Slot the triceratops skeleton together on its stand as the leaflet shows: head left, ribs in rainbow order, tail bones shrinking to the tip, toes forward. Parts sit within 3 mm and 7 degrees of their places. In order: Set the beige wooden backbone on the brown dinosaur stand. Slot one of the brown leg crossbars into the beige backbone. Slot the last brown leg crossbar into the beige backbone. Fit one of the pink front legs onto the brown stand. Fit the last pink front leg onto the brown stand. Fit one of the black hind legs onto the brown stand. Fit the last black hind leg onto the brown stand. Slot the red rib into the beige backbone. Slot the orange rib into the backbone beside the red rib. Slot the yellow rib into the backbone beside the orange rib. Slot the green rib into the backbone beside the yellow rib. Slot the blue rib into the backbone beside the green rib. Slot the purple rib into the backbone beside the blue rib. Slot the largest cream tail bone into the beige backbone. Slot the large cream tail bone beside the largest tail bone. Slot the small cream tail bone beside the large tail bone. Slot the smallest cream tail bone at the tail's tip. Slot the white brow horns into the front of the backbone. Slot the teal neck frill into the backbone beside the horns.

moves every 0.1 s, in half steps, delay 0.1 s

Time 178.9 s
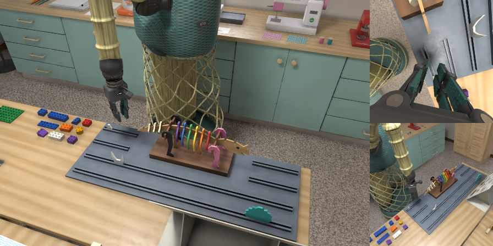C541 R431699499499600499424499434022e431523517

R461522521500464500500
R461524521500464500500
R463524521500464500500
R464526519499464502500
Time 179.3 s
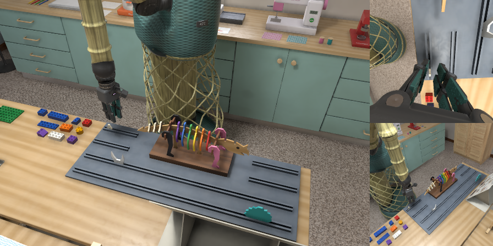C541 R422704503500600499445500416022e423528515

R469532517499468502500
R477536513500472500500
R487530508500480500500
R494520504
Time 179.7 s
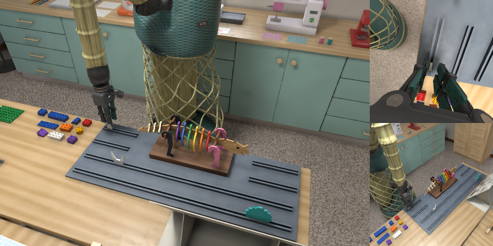C541 R417711506501600499464499407022e421533511

R500510500499498502500
hold
hold
hold
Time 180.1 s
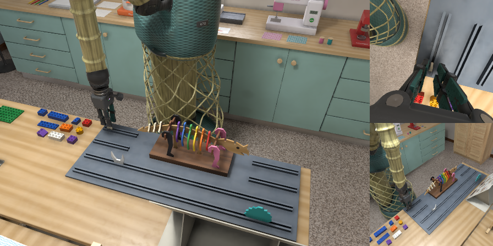C541 R416714507500600499468499405022e422536507

R499512502500498500500
R499524502502496501500
R497532501
R498530499
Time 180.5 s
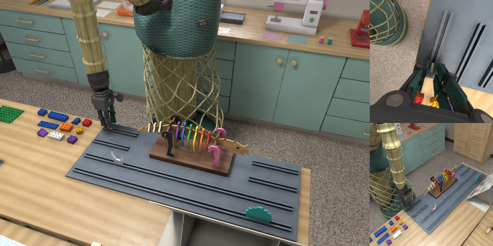C541 R415717507500600500470500405022e424541503

R500522500
R502512501500500500500
hold
hold
